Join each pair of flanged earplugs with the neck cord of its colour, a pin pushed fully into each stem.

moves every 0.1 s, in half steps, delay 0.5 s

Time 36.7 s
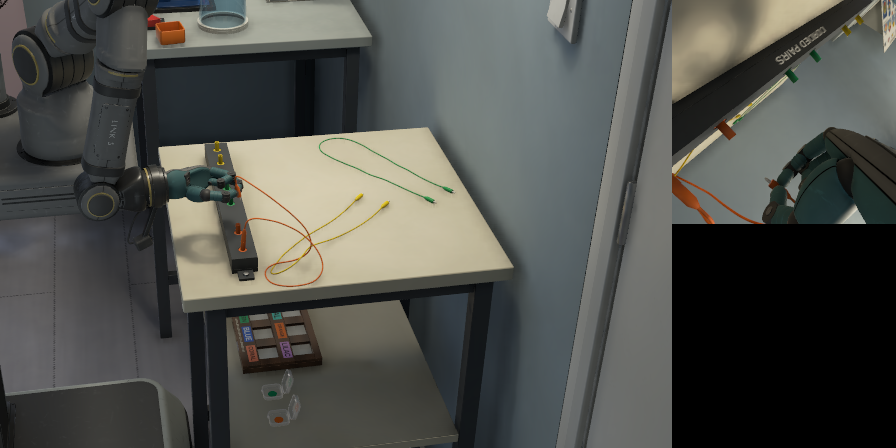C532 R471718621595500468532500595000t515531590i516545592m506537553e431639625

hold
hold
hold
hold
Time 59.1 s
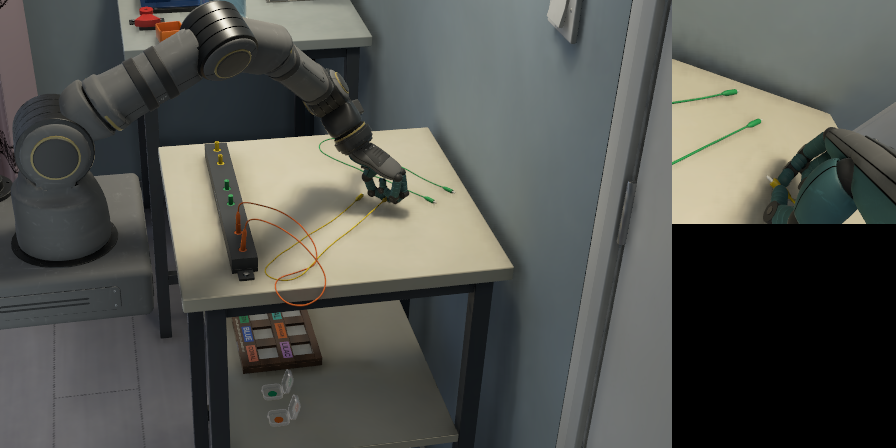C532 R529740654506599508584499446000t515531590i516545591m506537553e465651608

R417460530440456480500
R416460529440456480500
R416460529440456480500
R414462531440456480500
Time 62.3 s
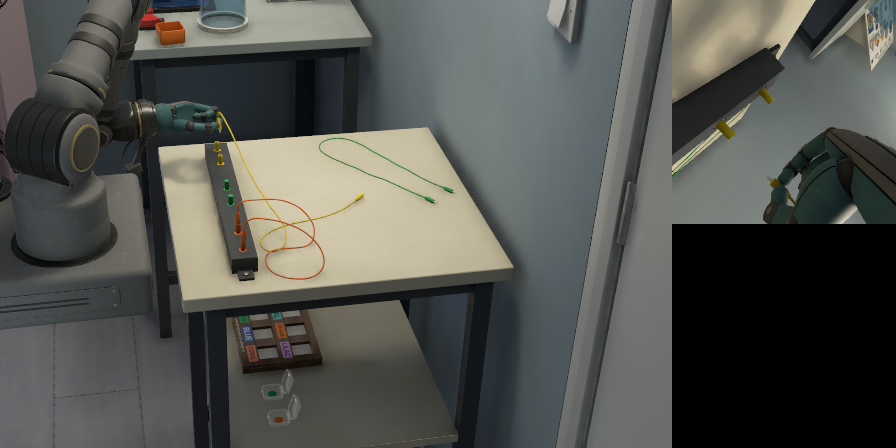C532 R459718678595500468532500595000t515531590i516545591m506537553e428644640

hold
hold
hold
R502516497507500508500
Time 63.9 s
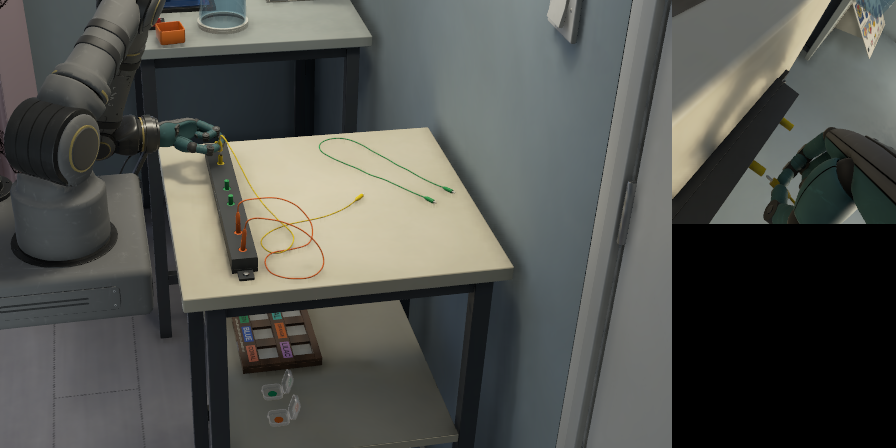C532 R460729677594517470532491594000t515532590i516545592m506538552e431649642

R503504500
R503504500
R501504498
R501508498
R501510498
hold
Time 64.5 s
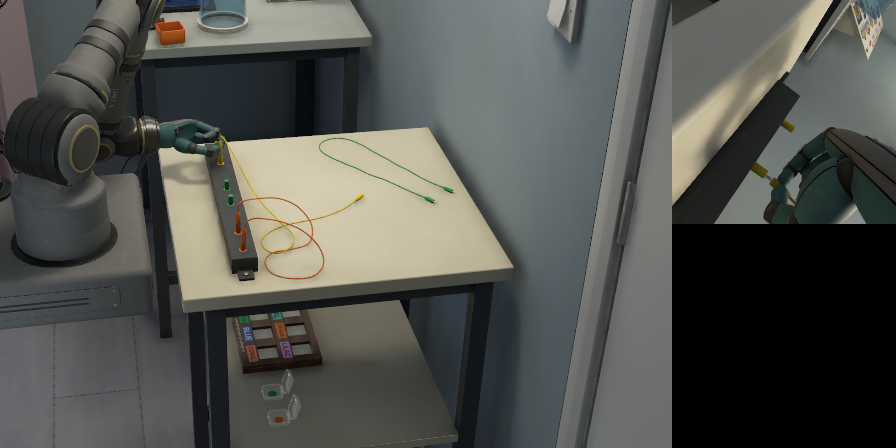C532 R460729677594517470532491594000t515532590i516545592m506538552e431649642

hold
hold
R503506500497500500500i506478479
R503510500497500498500
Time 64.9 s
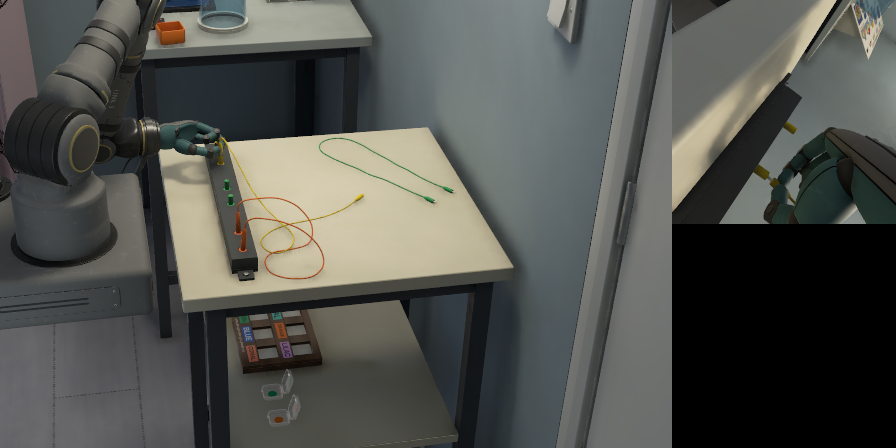C532 R460730677594517470532491594000t515532590i516545592m506538552e431650643

R503514500
R501514498
R501512498
hold
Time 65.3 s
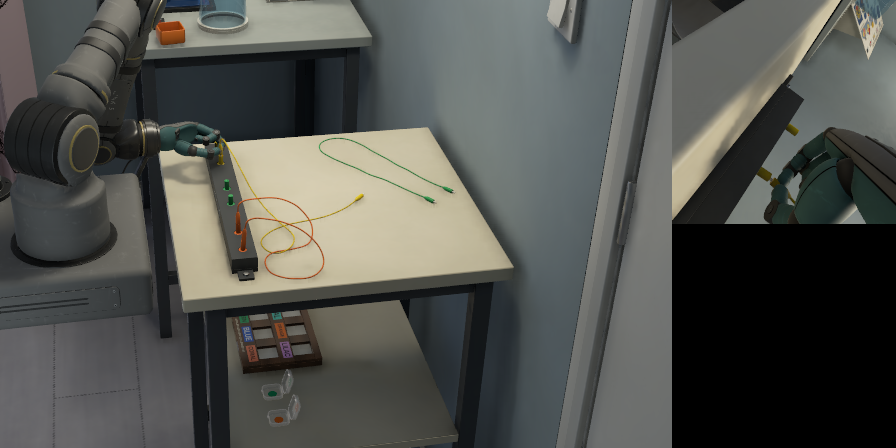C532 R460730677594517470532491594000t514532590i516545592m506538552e431651643

hold
hold
hold
hold
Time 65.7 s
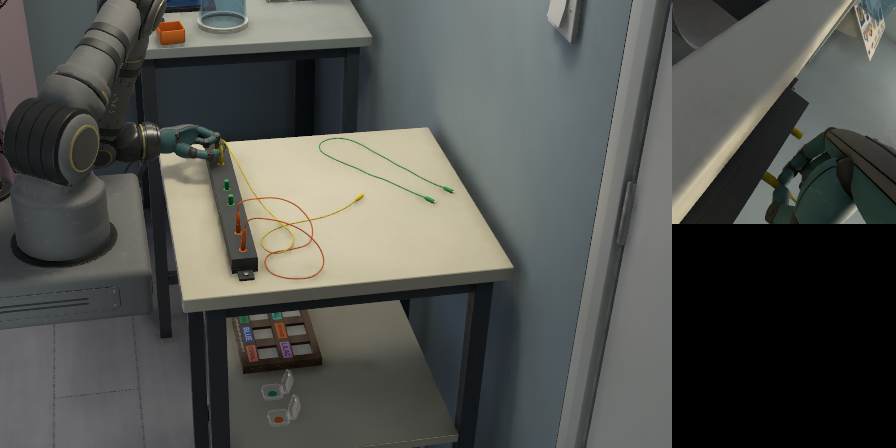C532 R460731678594516470532491594000t513532590i516545592m506538552e431652644

hold
hold
R502502497
R502496497
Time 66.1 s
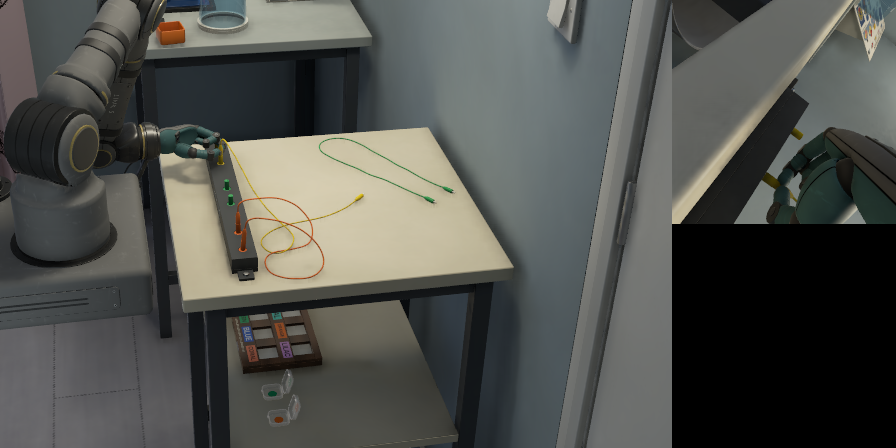C532 R460731678594516470532491594000t512532590i516545592m506538552e431652644

R502492497
R503492500
R501496498
R501504498
R501506498
hold
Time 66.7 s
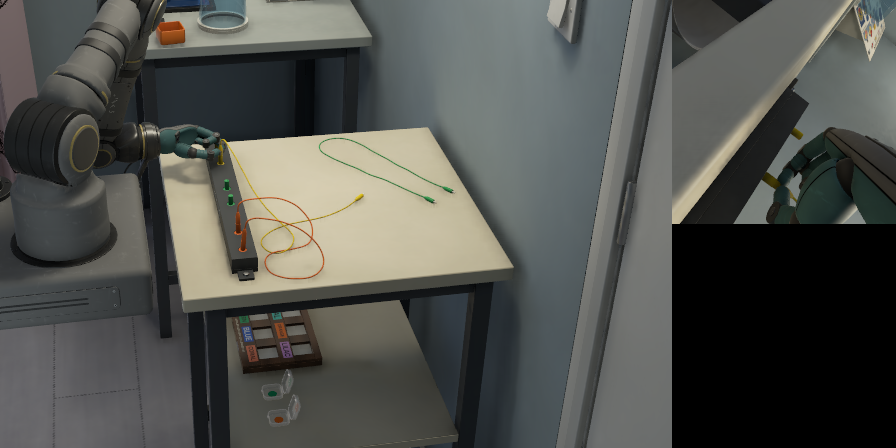C532 R460731677594516470532492594000t513532590i516545592m506538552e431652643

hold
Rt504516490i504482485
Rt501506497i501493496
Rt500499500i500501500
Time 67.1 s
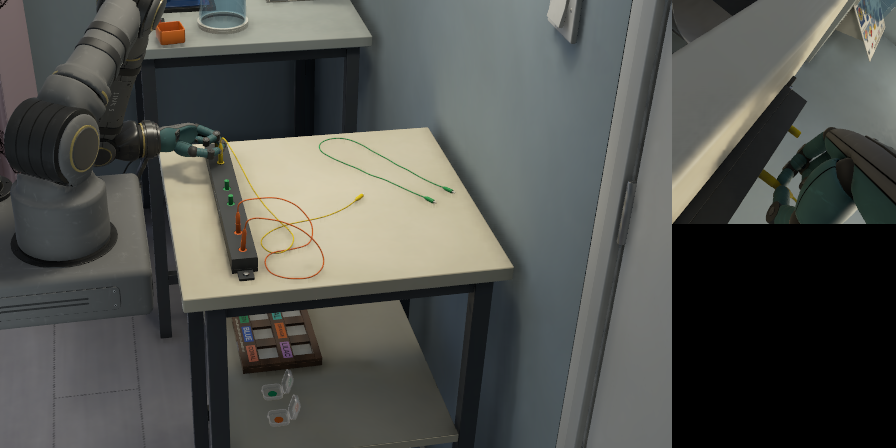C532 R460731677594516470532492594000t513532590i516545592m506538552e431651643

Rt500499500
Rt500498500i500502500
Rt501497500i500502500
Rt501493501i499507499m500499502
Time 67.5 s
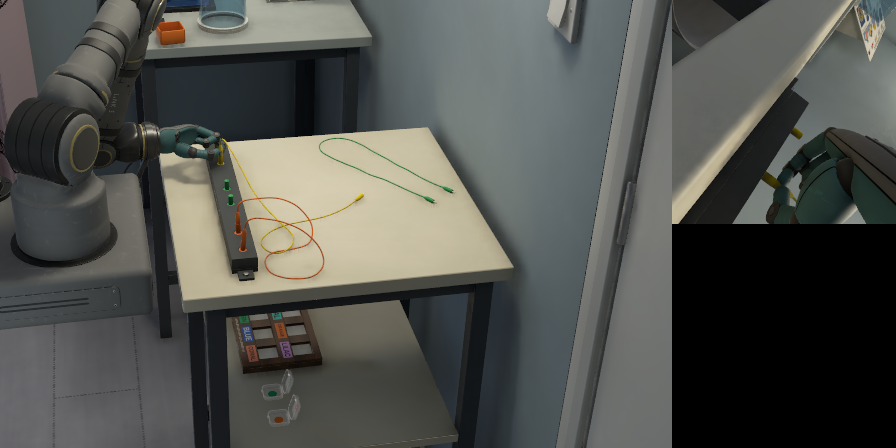C532 R460731678594516470532492594000t513532590i516545592m506538552e431652644

Rt501492501i499508499m500499505
R501498498t501495500m500498506
Rm500499506
Rt501500500m500500505
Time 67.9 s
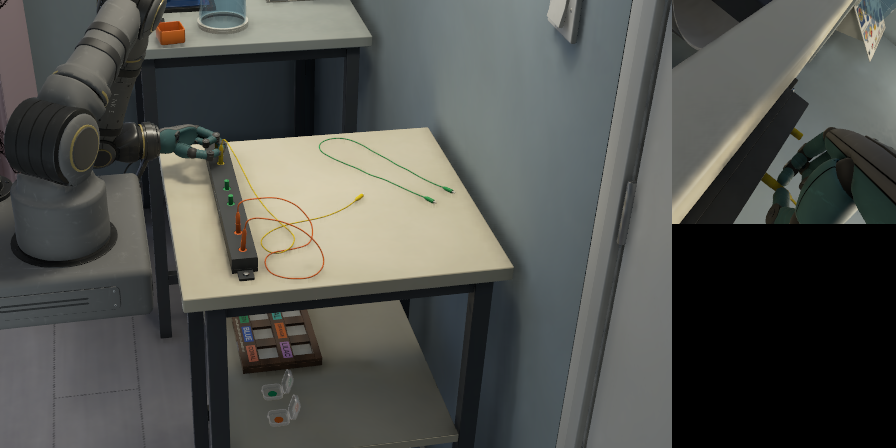C532 R460731678594516470532492594000t512531590i516547592m506538552e431652644

hold
Rm500500502
hold
hold
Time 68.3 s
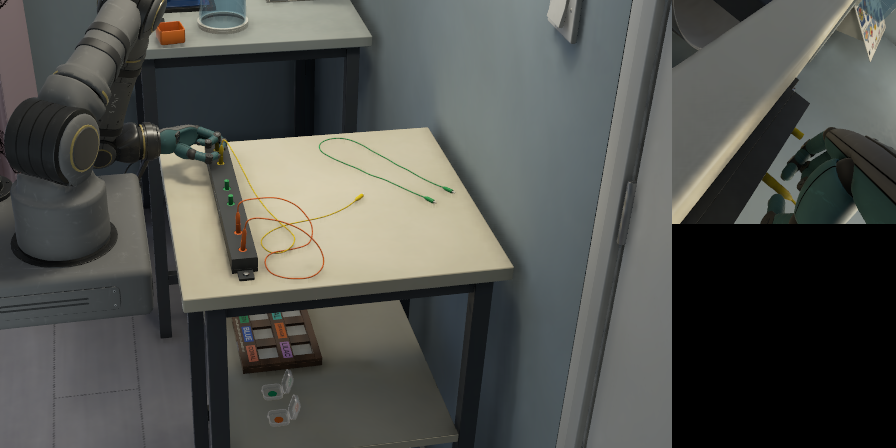C532 R460731677594516470532492594010t514523591i515555591m506536557e431652644

hold
R493492502
R484482505
R477462508
R479444504
R492426501506506502500
R511422496514512505500e507444458
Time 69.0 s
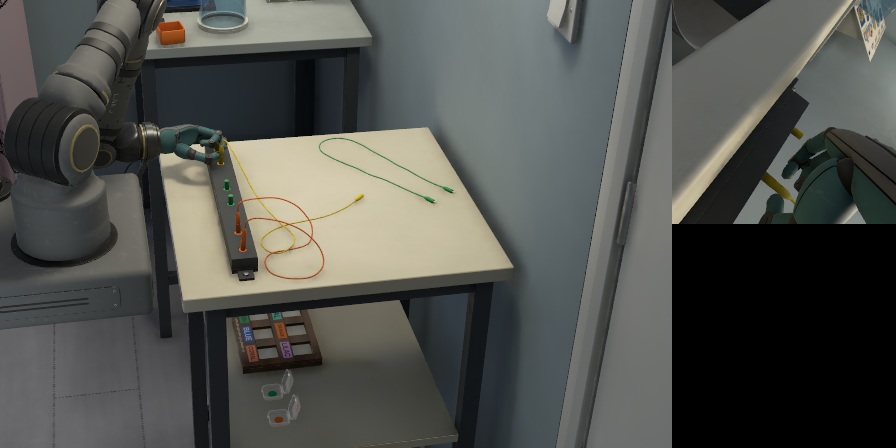C532 R460731677594516470532492594010t514524591i515555591m506536562e431652643

R536438489527524510500
R555464484539534514500
R571488479548542516500
R580502477554548518500
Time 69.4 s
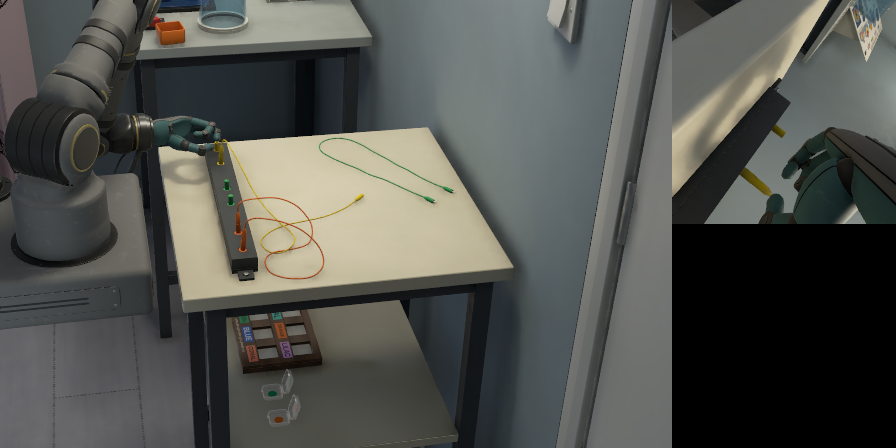C532 R456725679594516470532492595010t514524591i515555591m506536562e429646641

R582506477556550519500
R584508475556550519500
R582508474556548519500
R582508474556548519500
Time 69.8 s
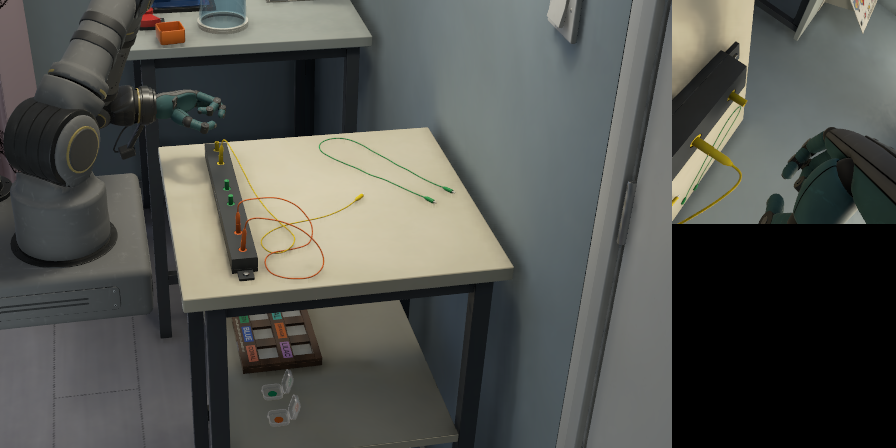C532 R462716677588527460545480587010t514524591i515555591m506536562e433640635

R582510474557548520500
R582514474557550520500
R580518473557550520500
R580520473556550519500
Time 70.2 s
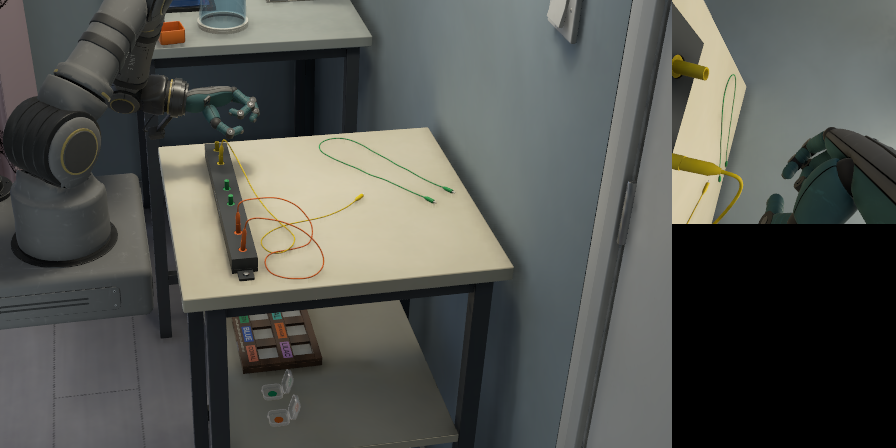C532 R475718673570551450570462560010t514524591i515555591m506536562e439640631

R582522471556548519500
R582524471556548519500
R582524471557548520500
R580524473557550520500
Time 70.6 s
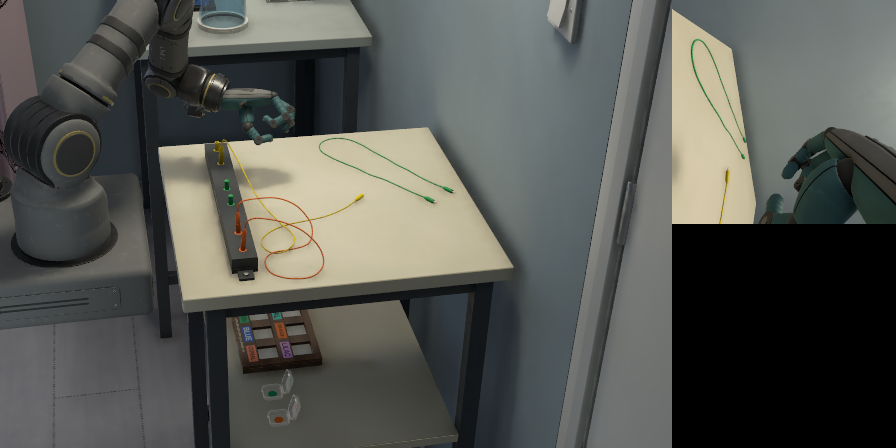C532 R487721669548574453587458524010t514524591i515555591m506536562e446640626

R579524472556550519500
R576526472554548518500
R568522476548540516500
R554518481540532513500
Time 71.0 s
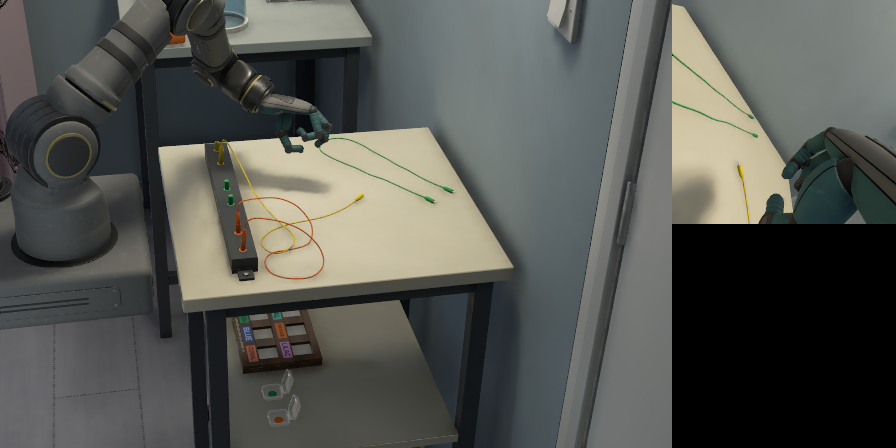C532 R500725665527591469593467485010t514524591i515555591m506536562e453642620

R535510486527520508500
hold
R505500496504504501500
hold
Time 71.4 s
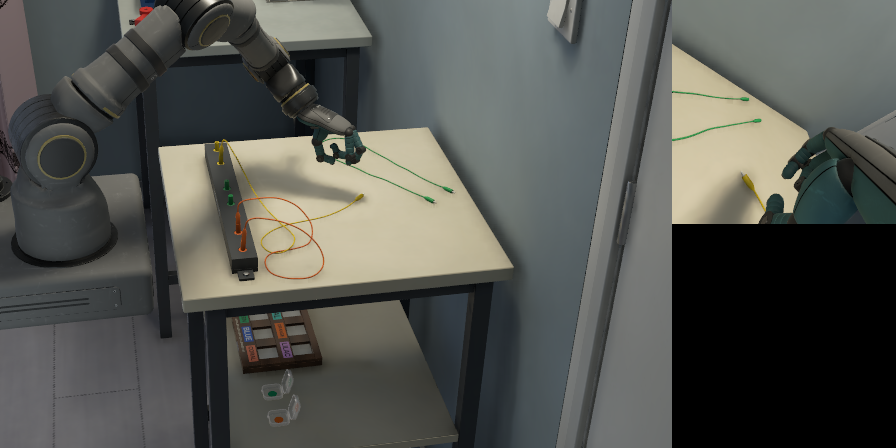C532 R513730662511599495586488451010t514524591i515555591m506536562e459645613

hold
hold
hold
R500514497500496500500
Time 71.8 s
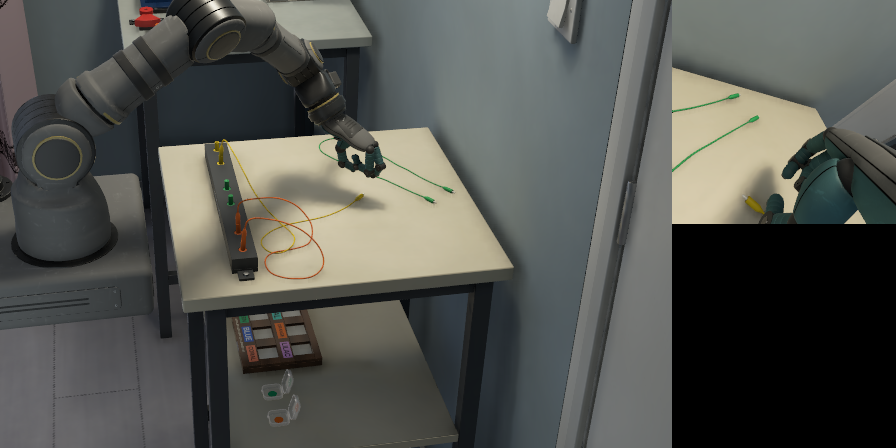C532 R518732660506599508580500441010t514524591i515555591m506536562e461646610

R500532497500494500500
R500550497500492500500e514524501
R500556497500492500500
R501550496500492500500
R501538496
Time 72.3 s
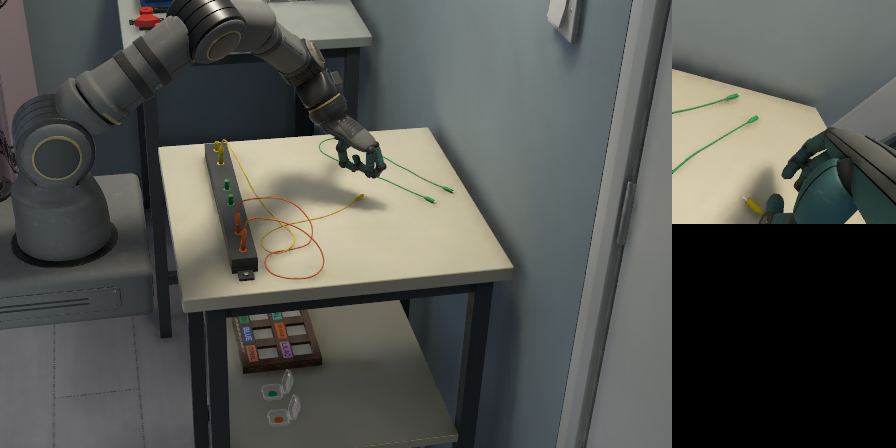C532 R519732660506599509580500440010t514524591i515555591m506536562e461646610

R501524498
R500516500
R500510500
hold
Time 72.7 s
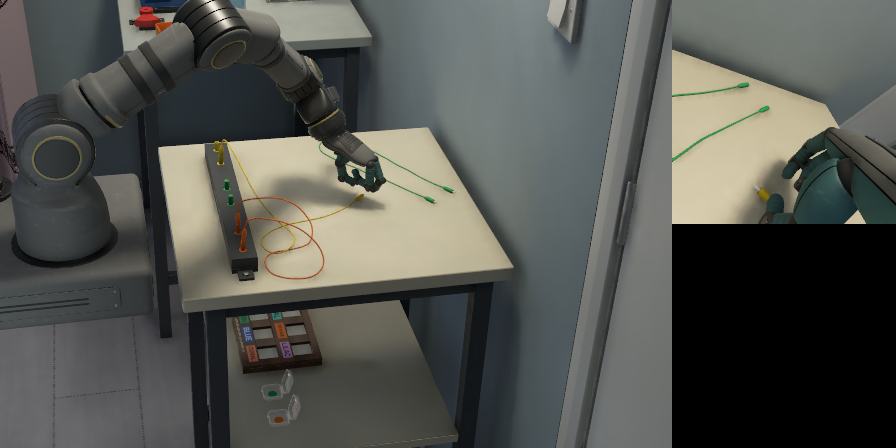C532 R518741660506599509583500444010t514524591i515555591m506536562e464650610

hold
Rt500502500i500498500
Rt500504500i500496500
hold
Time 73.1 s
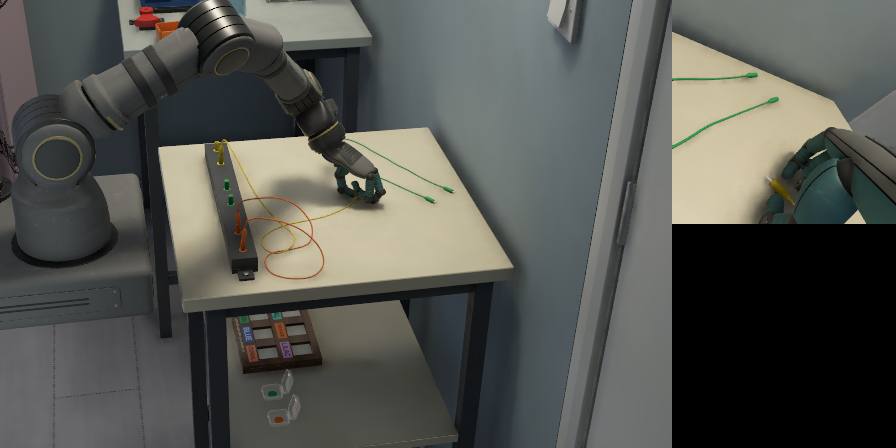C532 R518744660506599509584500445010t514524590i515555591m506536562e464652611

Ri500496501
Ri500496501
Rt500502501i500496501
R500502497i500496500
Rt500503500i500495500
Rt500503500
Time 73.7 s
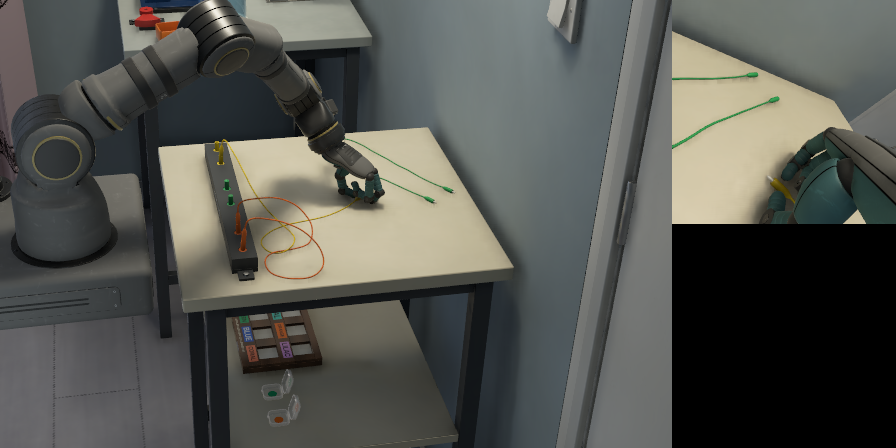C532 R518745660506599509584500445005t514527590i515552591m506536562e464652611

Rt500503500i500496500
Rt500501499i500498499
Rt501507496i501493495m500500498
Rt502512493i503488492m500500497
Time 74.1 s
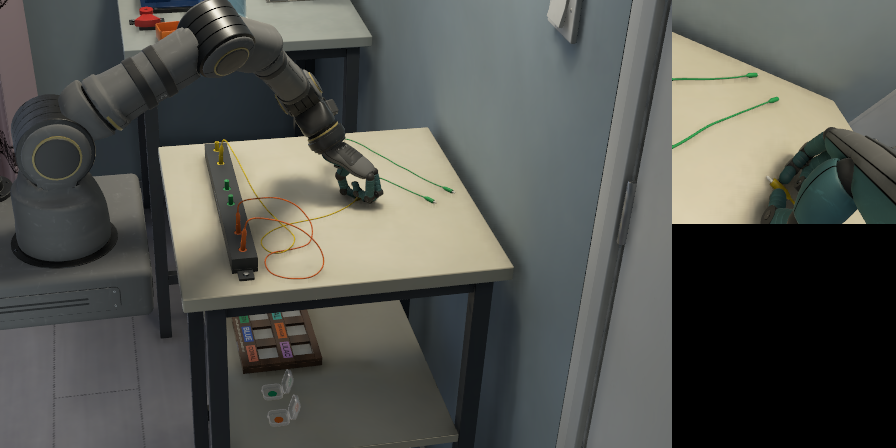C532 R518745660506599509584500445001t514529590i515548591m506536562e464652611

Rt502513493i503488492
Rt502513493i503487492m500500497
hold
Rm500500497
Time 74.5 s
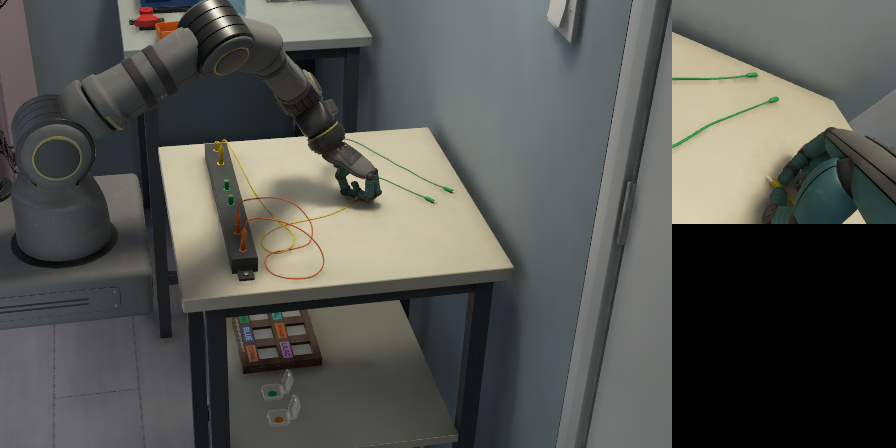C532 R518745660506599509584500445000t514530590i516545591m506536562e464652611

hold
hold
R501494498m500500497
R501482498
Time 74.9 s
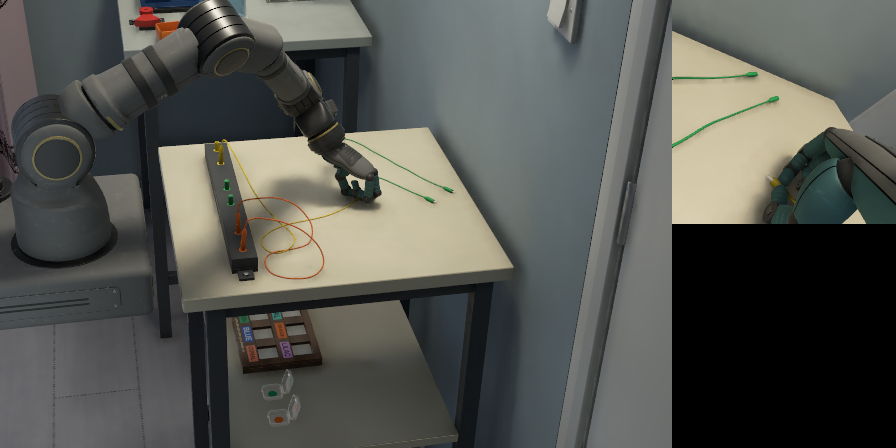C532 R518745660506599509584500445000t515531589i516545591m506536558e464652611

R500464500498498499500
R494448501496496499500
R482438507485490496500m500501499
R469436514476482492500
R454444525462472487500
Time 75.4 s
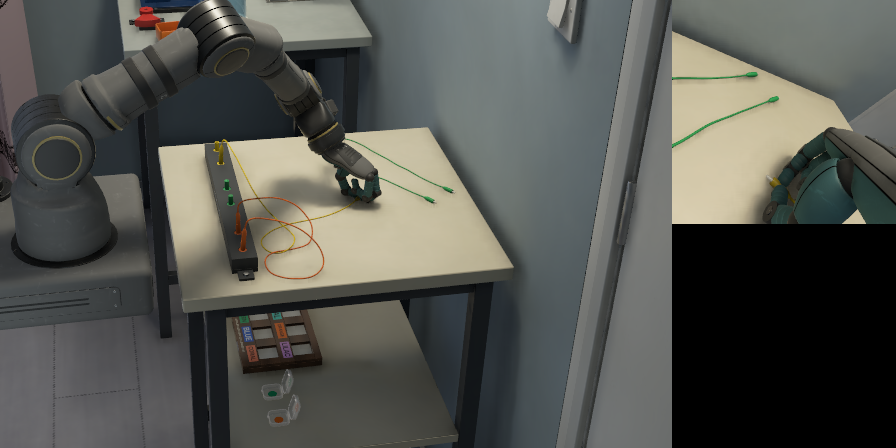C532 R518744660506599509584500445000t515531589i516545591m506536555e464651611

R440452530452464484500
R431460535443458482500
R427462537440456480500
R426464539440456480500
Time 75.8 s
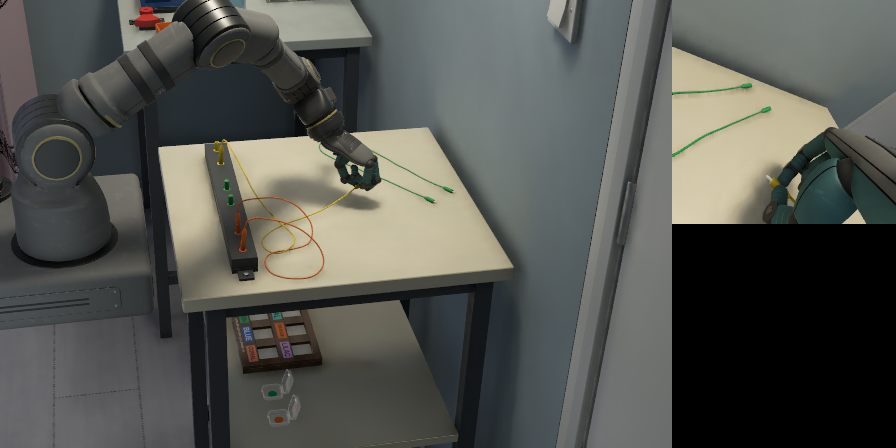C532 R518738660506600507585498447000t515531589i516544591m506537553e462648610

R426464539440456480500
R425466536440456480500
R425468536440454480500
R425474536441454478500
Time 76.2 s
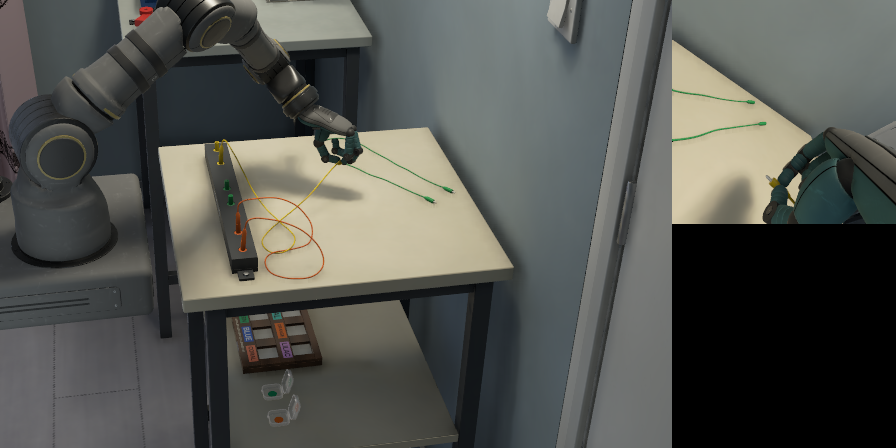C532 R509729664516597484592479467000t515531589i516544591m506537553e456643616

R426480535440456480500
R425490536440456480500
R426498535440456480500
R426502535440454480500
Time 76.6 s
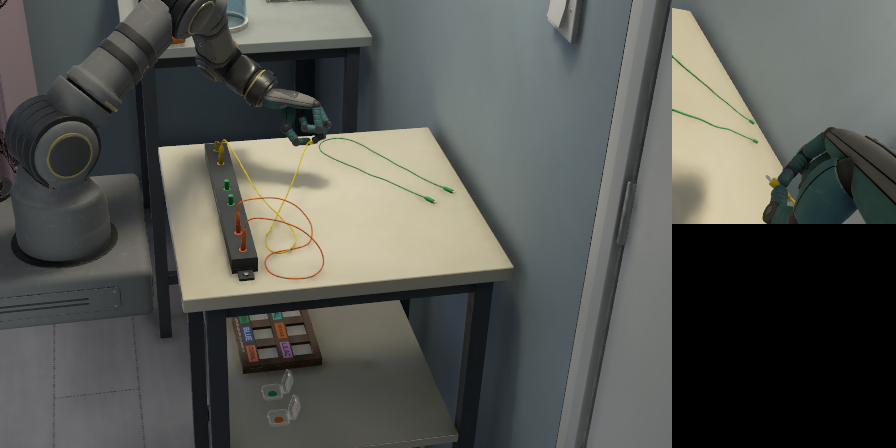C532 R495722671537582456592461506000t515531589i516544591m506537553e447643627

R425504533441454478500
R425504533441456478500
R425506533440456480500
R428506533442456481500
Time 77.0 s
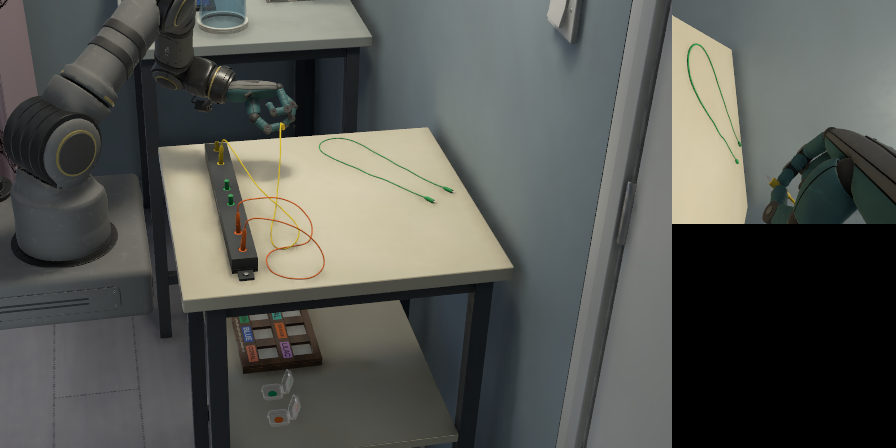C532 R485718676557561445582459539000t515531590i516544591m506537553e442644632

R429506531443458482500
R438504526450462483500
R449504522459468484500
R470502513474480491500
